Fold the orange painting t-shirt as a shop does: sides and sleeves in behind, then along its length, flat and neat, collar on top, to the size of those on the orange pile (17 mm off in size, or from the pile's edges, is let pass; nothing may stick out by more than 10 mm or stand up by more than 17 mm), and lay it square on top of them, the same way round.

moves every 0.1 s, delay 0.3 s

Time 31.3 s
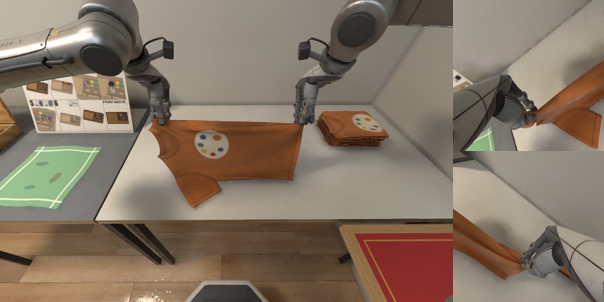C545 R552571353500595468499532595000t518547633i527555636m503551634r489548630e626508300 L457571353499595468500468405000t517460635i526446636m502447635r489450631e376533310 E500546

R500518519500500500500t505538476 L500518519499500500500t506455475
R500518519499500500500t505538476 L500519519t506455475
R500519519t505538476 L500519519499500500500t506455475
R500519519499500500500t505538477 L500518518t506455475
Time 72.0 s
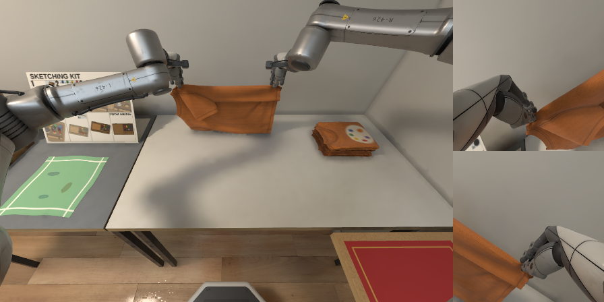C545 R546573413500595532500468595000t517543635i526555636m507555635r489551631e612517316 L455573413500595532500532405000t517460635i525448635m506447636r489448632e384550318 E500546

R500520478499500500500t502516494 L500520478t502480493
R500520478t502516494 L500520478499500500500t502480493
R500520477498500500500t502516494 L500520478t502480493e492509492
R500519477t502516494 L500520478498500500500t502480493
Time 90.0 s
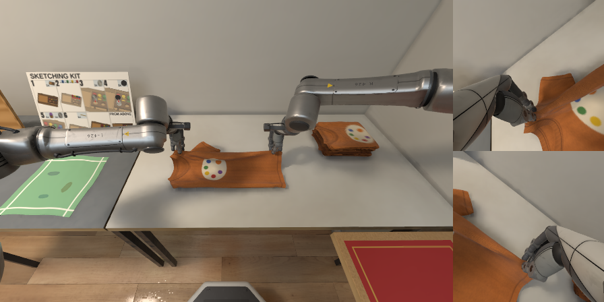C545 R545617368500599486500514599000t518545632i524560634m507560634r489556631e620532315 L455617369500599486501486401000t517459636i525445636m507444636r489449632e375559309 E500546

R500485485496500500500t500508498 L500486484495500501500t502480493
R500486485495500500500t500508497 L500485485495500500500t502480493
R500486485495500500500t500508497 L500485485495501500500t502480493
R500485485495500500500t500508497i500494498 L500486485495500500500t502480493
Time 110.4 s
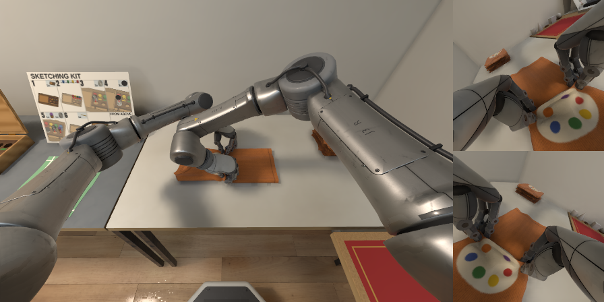C545 R499632351502599516600497509001t517539635i525554636m506559635r489552632e542539337 L499633382502599486400503508002t517461634i525445636m506440635r489447631e416576329 E500546

Rt502521493 Lt502483494
Rt502521492m500493497 Lt502482494
Rt502521492i497489495 Lt502482494
Rt502521492 Lt502482494
Rt502521492 Lt502482494m500505499
R500501499t502521493 Lt502482494
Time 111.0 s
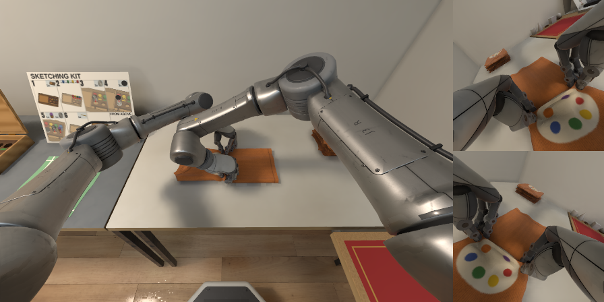C545 R499632351502599516600497509001t517539635i526554636m506559636r489552632e542539337 L499633382502599486400503508002t517461634i525446636m506440635r489448631e416576330 E500546

Rt502521493 Lt502482494
Rt502520493 Lt502482494m500505498
Rt502520493 Lt502481494
Rt502520493 L500504498t502481494
R501500499t502520493 L500503498t502481493m499505498
R500498499t502520493 L499501499t502481493i498512495
R500496499t502520492 L499499499t502481493
R500492499t502520493 L499495499t502481493m500506498
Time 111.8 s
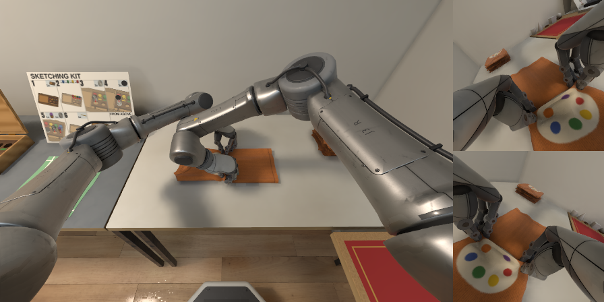C545 R499632351502599516600497509001t517540635i527555636m507559636r489552632e542539337 L499633382502599486400503508002t517461635i525446636m507441635r489448631e416576329 E500546

R499489499t502520493 L499490498t502481494
R498487499t502520493 L499487498t502481494
R498485499t502520493 L498485499t502481493
R499484499t502520493 L498483499t502481493i495512495m499507497
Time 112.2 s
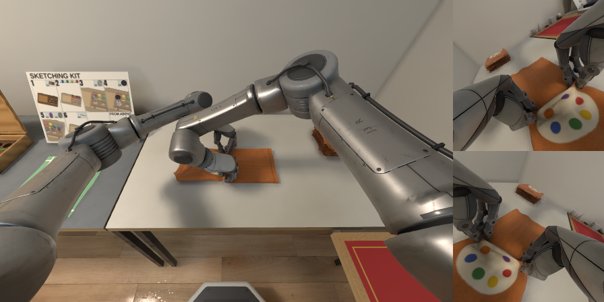C545 R499630350502599516600497509001t517540635i527555636m507559636r489552632e543537336 L499631381502599485400503508001t517461634i527446636m507441635r489448631e415575329 E500546

R499484499t502520493 L499483499t502481493
R499484499t502520493 L499484499t502481493
R498484499t502520493 L498484499t502481493
R498484499t502520493e498489498 L498484499t502481494
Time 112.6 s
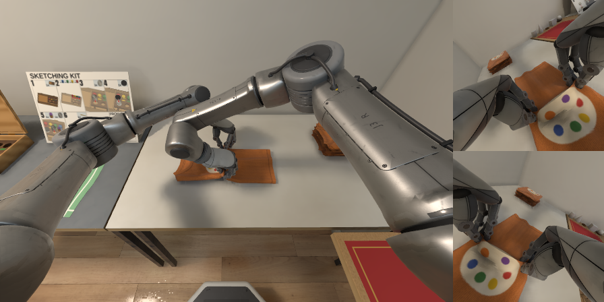C545 R498624350502599516600497509001t517540635i527554636m507559636r489552632e543534336 L498626381502599485400503508000t517460635i527446636m507441635r489448631e414573329 E500546

R499484499t502520493e495481496 L498484499t502481494
R499484499t502520493e495482496 L499484499t502481493
R498484499t502520493e497488497 L499484499t502481493
R499485499t502520493 L499485499t502481493
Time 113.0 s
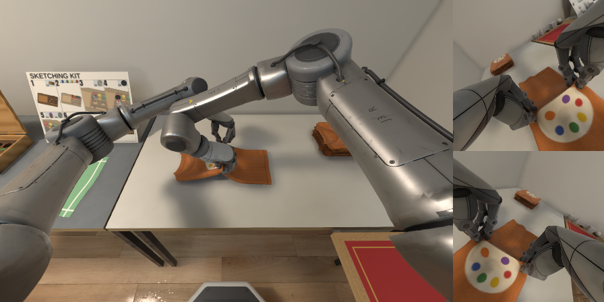C545 R497617350502599516600497509001t517540635i527554636m507559636r489552632e542526334 L497618381502599485400503508000t517460635i526445636m506442635r489448631e412568330 E500546

R499486499t502520493 L499486499t502481493
R499489499t502520493 L499488499t502481493
R500491499t502520493 L499491499t502481493
R500493499t502520493 L500493499t502481493
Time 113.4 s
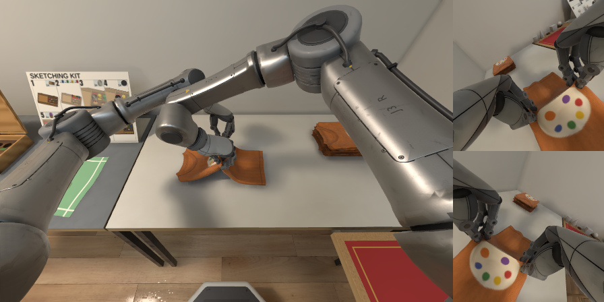C545 R496610350502599516600497509001t517540635i527554636m507559636r489552632e542521333 L496612381502599485400503508000t517460635i526445636m506442635r489448631e411565330 E500546

R500495499t502520493 L501495499t502481493
Rt502520493 L501497499t502481493
Rt502520493 Lt502481493
Rt502520493 Lt502481493
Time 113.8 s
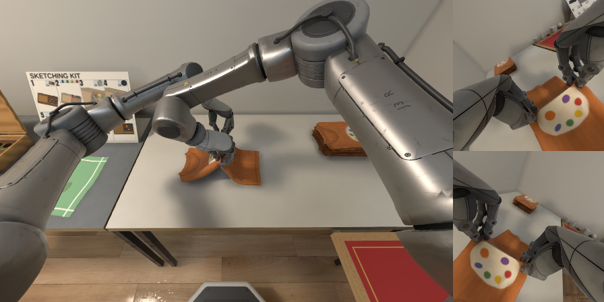C545 R495607350502599516600497509001t517540635i527554636m507559636r489552632e542519333 L495609381502599485400503508000t517460635i526445636m506442635r489448631e411564330 E500546

Rt502520493 Lt502481493
Rt502520493 Lt502481493
Rt502520493 Lt502481493
Rt502520493 Lt502481493
Rt502520493 Lt502481493
Rt502520493 Lt502481493
Rt502520493 Lt502481493
Rt502520493 Lt502481493
Rt502520493 Lt502481493
Rt502520493 Lt502481493
Rt502520493 Lt502481493
Rt502520493 Lt502481493
Rt502520493 Lt502481493
Rt502520493 Lt502481493
Rt502520493 Lt502481493
Rt502520493 Lt502481493
Rt502520493 Lt502481493
Rt502520493 Lt502481493
Rt502520493 Lt502481493
Rt502520493 Lt502481493
Rt502520493 Lt502481493
Rt502520493 Lt502481493
Rt502520493 Lt502481493
Rt502520493 Lt502481493
Rt502520493 Lt502481493
Rt502520493 Lt502481493
Rt502520493 Lt502481493
Rt502520493 Lt502481493
Rt502520493 Lt502481493
Rt502520493 Lt502481493
Rt502520493 Lt502481493
Rt502520493 Lt502481493
Rt502520493 Lt502481493
Rt502520493 Lt502481493
Rt502520493 Lt502481493
Rt502520493 Lt502481493
Rt502520493 Lt502481493
Rt502520493 Lt502481493
Rt502520493 Lt502481493
Rt502520493 Lt502481493
Rt502520493 Lt502481493
Rt502520493 Lt502481493
Rt502520493 Lt502481493
Rt502520493 Lt502481493
Rt502520493 Lt502481493
Rt502520493 Lt502481493
Rt502520493 Lt502481493
Rt502520493 Lt502481493
Rt502520493 Lt502481493
Rt502520493 Lt502481493
Rt502520493 Lt502481493
Rt502520493 Lt502481493
Rt502520493 Lt502481493
Rt502520493 Lt502481493
R501498499t502520493 L501498499t502481493
R501497499t502520493 L501496499t502481493
R502495499t502520493 L501494498t502481493
R502493499t502520493 L501493498t502481493e502493502
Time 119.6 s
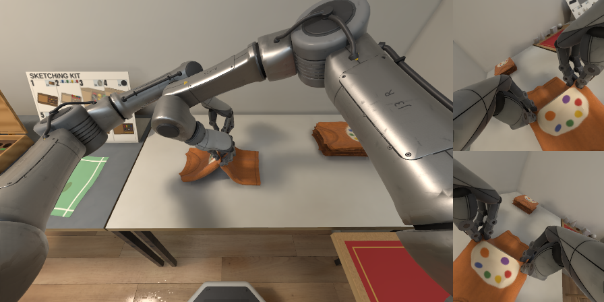C545 R495606350502599516600497509001t517540635i527554636m507559636r489552632e542519333 L495608381502599485400503508000t517460635i526445636m506442635r489448631e411564330 E500546

R501490499t502520493e499492498 L502491499t502481493e504492503
R501488498t502520493e497488496 L502488499t502481493
R502487498t502520493e497484494 L501486498t502481493
R502485499t502520493 L501484499t502481493
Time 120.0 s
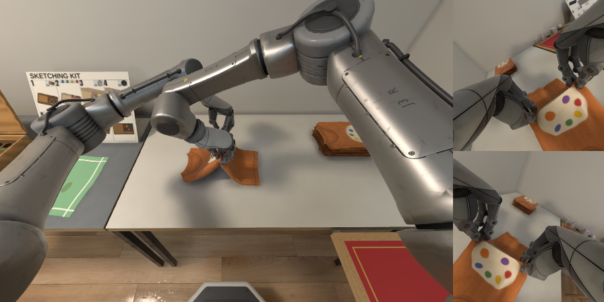C545 R495604350502599516600497509001t517540635i527554636m507559636r489552632e542517332 L496605381502599485400503508000t517460635i526445636m506442635r489448631e410561331 E500546

R502483499t502520493 L502482499t502481493
R502482499t502520493 L502482499t502481493
R502482499t502520493 L502482499t502481493
R502482499t502520493 L502482499t502481493
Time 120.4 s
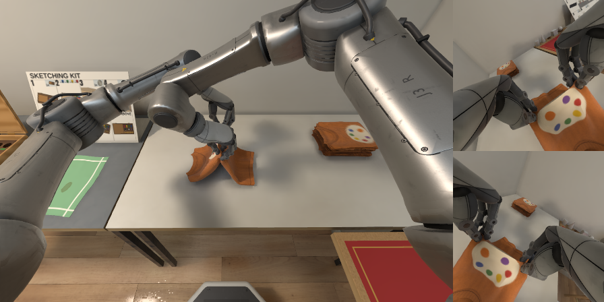C545 R496598350502599516600497509001t517540635i527554636m507559636r489552632e543510330 L496599381502599485400503508000t517460635i526445636m506442635r489448631e411558331 E500546

R502482499t502520493e499485494 L502482499t502481493
R502482499t502520493e496480491 L502482499t502481493
R502482498t502520493e499484492 L502481498t502481493
R502482498t502520493 L502481498t502481493
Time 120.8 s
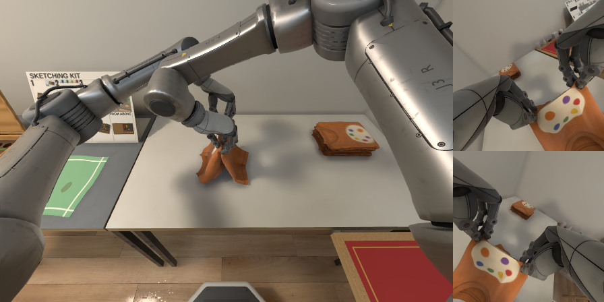C545 R496590350502599516600497509001t517540635i527554636m507559636r489552632e544504328 L497591381502599485400503508000t517460635i526445636m506442635r489448631e411554332 E500546

R502482499t502520493 L502482499t502481493
R502483500t502520493 L502482499t502481493
R502483499t502520493 L502482499t502481493
R502482498t502520493e499486492 L502482499t502481493
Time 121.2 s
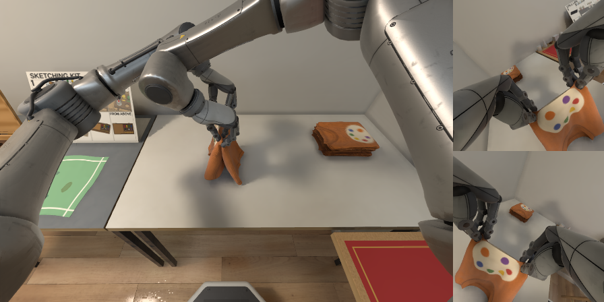C545 R497582350502599516600497509001t517540635i527554636m507559636r489552632e544498325 L497583381502599485400503508000t517460635i526445636m506442635r489448631e412550332 E500546

R502482499t502520493e496482489 L502482498t502481493
R502482499t502520493e499486491 L502481498t502481493
R502482499t502520493 L502482499t502481493
R502483499t502520493 L503482499t502481493
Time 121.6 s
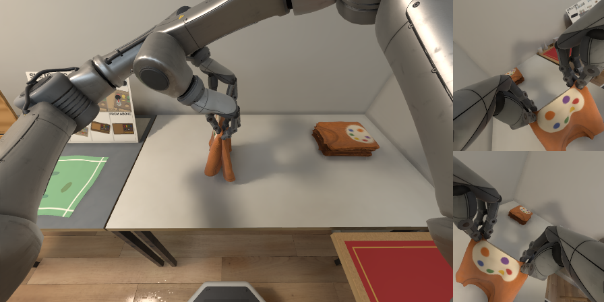C545 R497575350502599516600497509001t517540635i527554636m507559636r489552632e545491321 L497576381502599485400503508000t517460635i526445636m506442635r489448631e413546333 E500546

R502484499t502520493 L502483499t502481493
R502484499t502520493e499490493 L502484499t502481493e506489501
R502486499t502520493e497487491 L502486498t502481493
R501488498t502520493e497490492 L501487498t502481493
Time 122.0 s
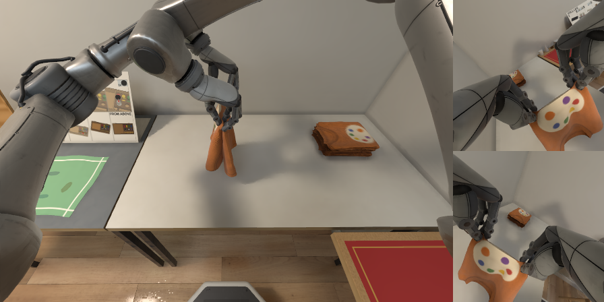C545 R498568350502599515600497509001t517540635i527554636m507559636r489552632e546487318 L498569381502599485400503508000t517460635i526445636m506442635r489448631e414542333 E500546

R502491498t502520493 L501490498t502481493
R502493499t502520493 L501493499t502481493
R501495499t502520493 L502495499t502481493
R501496499t502520493 L502496499t502481493
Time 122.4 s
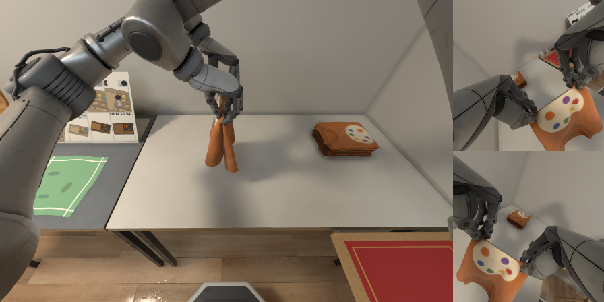C545 R498563350502599516600497509001t517540635i527554636m507559636r489552632e546482315 L498563381502599485400503508000t517460635i526445636m506442635r489448631e415538333 E500546

Rt502520493 Lt502481493
Rt502520493 Lt502481493
Rt502520493 Lt502481493
Rt502520493 Lt502481493
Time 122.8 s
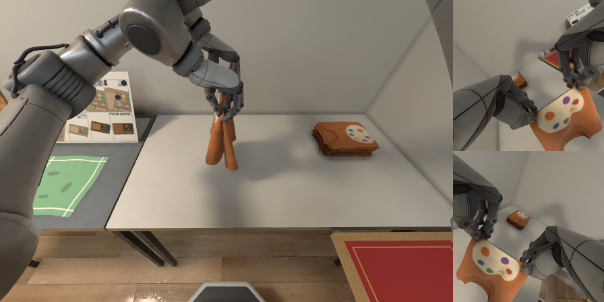C545 R498562350502599515600497509001t517540635i527554636m507559636r489552632e546481314 L499562381502599485400503508000t517460635i526445636m506442635r489448631e416538333 E500546

Rt502520493 Lt502481493
Rt502520493 Lt502481493
Rt502520493 Lt502481493
Rt502520493 Lt502481493
Rt502520493 Lt502481493
Rt502520493 Lt502481493
Rt502520493 Lt502481493
Rt502520493 Lt502481493
Rt502520493 Lt502481493
Rt502520493 Lt502481493
Rt502520493 L500499499t502481493
R501499501500499499500t502520493 L499499500500499500500t502481493
R501499503500498499500t502520493 L498499502500498499500t502481493
R501500504500497499500t502520493 L497499504500497499500t502481493
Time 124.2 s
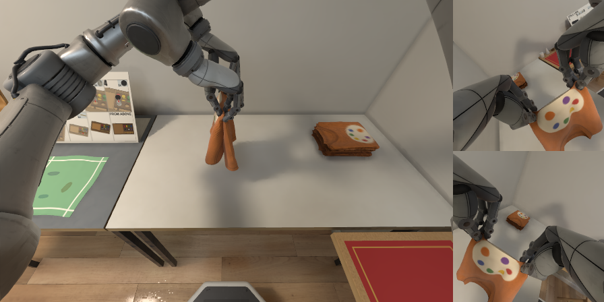C545 R498562350502599515600497509001t517540635i527554636m507559636r489552632e546481314 L498562382502599485400503508000t517460635i526445636m506442635r489448631e416538333 E500546

R502500506501495499500t502520493 L496499506500495499500t502481493
R503499508501493498500t502520493 L496499508500493498500t502481493
R504499510500491498500t502520493 L495500509500492498500t502481493
R504500512500490498500t502520493 L493500511501490498500t502481493
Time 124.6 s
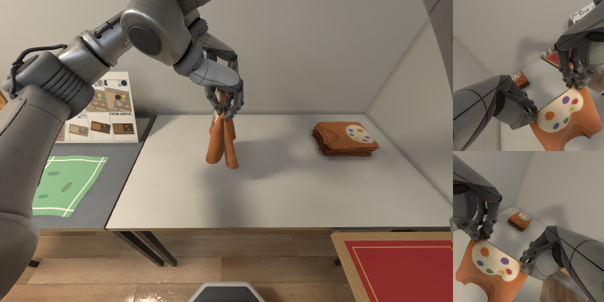C545 R499562353503599516599495514001t517540635i527554636m507559636r489552632e546482314 L497562384504599485400505503000t517460635i526445636m506442635r489448631e414538333 E500546

R505501514501488498500t502520493 L491500513501488497500t502481493
R506500517502487497500t502520493 L491501513501487497500t502481493
R507500519501485497500t502520493 L490501514501485497500t502481493
R508501520501484497500t502520493 L491501514501484497500t502481493
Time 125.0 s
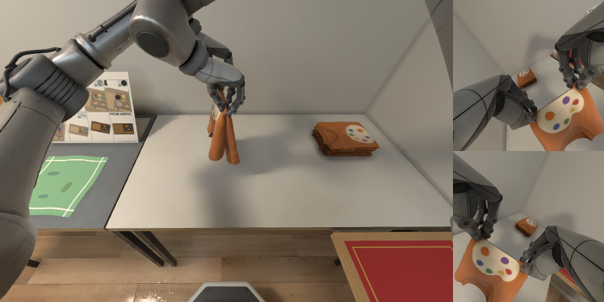C545 R500562359504599516595492529000t517540635i527554636m507559636r489552632e547482315 L494562389510599486401508488000t517460635i526445636m506442635r489448631e410539332 E500546

R508502521502484498500t502520493 L491501514501484497500t502481493e487501495
R509502521502484498500t502520493 L492502513502484498500t502481493
R509502520502484498500t502520493 L493502513502484498500t502481493
R508502521502484498500t502520493 L493502512502485498500t502481493
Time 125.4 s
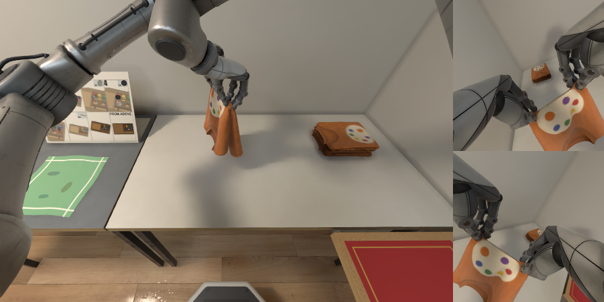C545 R503563368504598519586487550000t517540635i527554636m507559636r489552632e552482316 L490564396517598490407513466000t517460635i526445636m506442635r489448631e404541329 E500546

R508502521502485498500t502520493 L494502511502485498500t502482493
R508502521502486499500t502520493 L495502511502485498500t502482493
R507502521502486499500t502520493 L496502510502486498500t502482493
R507502521503486499500t502520493 L496502510502486498500t502482493
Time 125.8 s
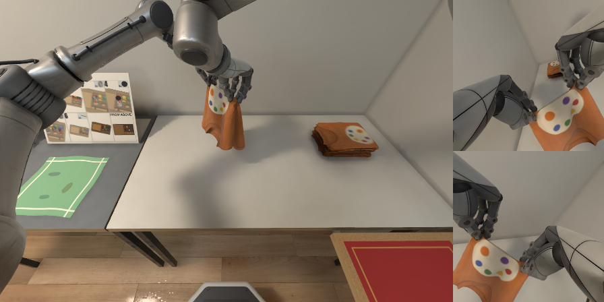C545 R506565378503598521571483568000t517540635i527554636m507559636r489552631e558484317 L486566403521598497418516445000t517459635i526445636m506442635r489448631e399542327 E500546

R507502521503486499500t502520493 L496502510503486499500t502482494
R507502522502486499500t502520493 L497503510503487499500t502482494e498500499
R507502522502487499500t502520493 L498503510502488499500t502482494
R507503522503488500500t502520493 L498503510502488499500t502482493
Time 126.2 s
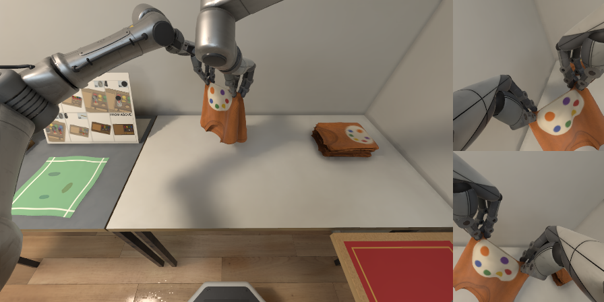C545 R508566388501597524555479581000t517540635i527554636m507559636r489552631e565486318 L484567408524597505432520429000t517460634i526445636m506442635r489448631e396543325 E500546

R507503522503488500500t502520493 L499503510502488499500t502482493
R506503521502488500500t502520493 L499503510502488499500t502482493
R505503521502488500500t502520493e510513503 L500503510502488499500t502482494
R505503522503489500500t502520493 L501503510502489499500t502482494
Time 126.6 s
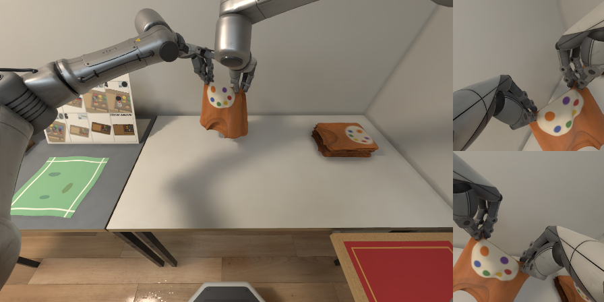C545 R511568398498596527538476589000t517540635i527554636m506559636r489551631e571490320 L483569413524596512447523419000t517459634i526445636m506442635r489448631e396544325 E500546

R505503522503489500500t502520493 L501503510503489500500t502482494
R505502522503490500500t502520493 L500503510503489500500t502482493
R505503522503490500500t502520493 L501504510502490500500t502482493
R505503522502490500500t502520493 L502503511502491500500t502482493e512504505
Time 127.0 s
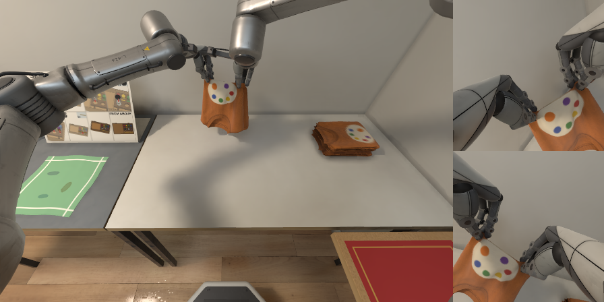C545 R512568407495596528524474594000t517540635i527554636m506559636r489551631e574492321 L483569418523596517460525412000t517459635i526445636m506442635r489448631e397545326 E500546

R505503522502491501500t502520493 L502503512503491500500t502482494
R504503522503492501500t502520493 L503503512503492500500t502482494
R503504520503495501500t502520493 L502504514502495500500t502482494
R502504517t502520493 L502504516502498500500t502482493
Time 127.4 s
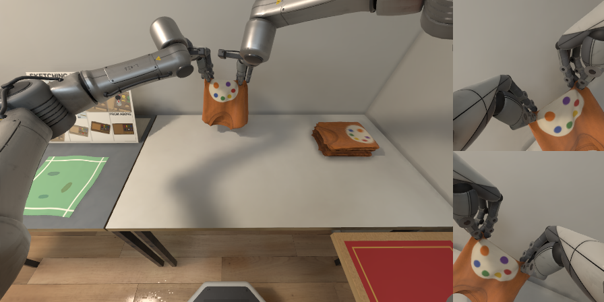C545 R514571419491595530508471595000t517541635i527554636m506559636r489551631e578500324 L483572425520595524475529408000t517459634i526445636m506442635r489448631e402549328 E500546

R502503515502499500500t502520493 L502503515t502482493
R502503514503500500500t502520493 L502502513502500499500t502482493
R502502511t502520493 L502502511t502482494
R502501509t502520493 L502502509502500500500t502482494
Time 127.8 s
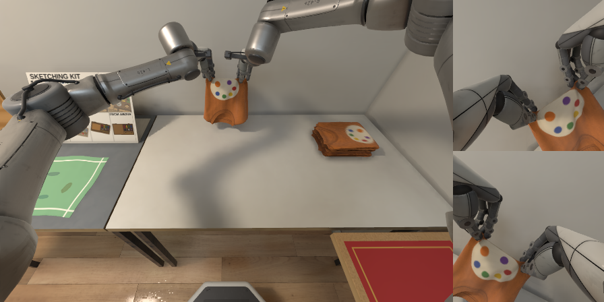C546 R515573427489594531503469595000t517541635i527554636m506559636r489551631e578505327 L484574432518595527479531407000t517459634i526445636m506442635r489448631e408551331 E500546

R502501507501500500500t502520493 L501501507t502482494
R502501505t502520493 L501500505t502482493
R501500503501500500500t502520493 L501499503501500500500t502482493
R500499501t502520493 L500499501t502482493
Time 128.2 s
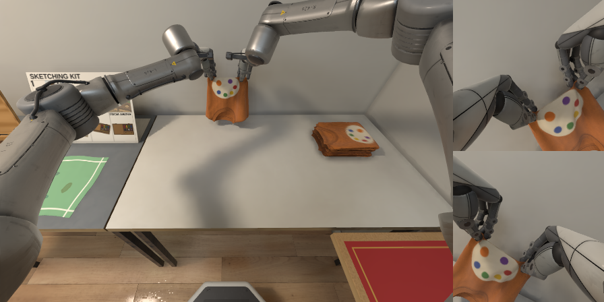C546 R516574432489594533503467594000t517541635i527554636m506559636r489551631e576508329 L484575437519594529479532408000t517459635i526445636m506442635r489448631e411552332 E500546

R500499499501500500500t502520493 Lt502482493
Rt502520493 Lt502482494
Rt502520493 Lt502482494
Rt502520493 Lt502482494
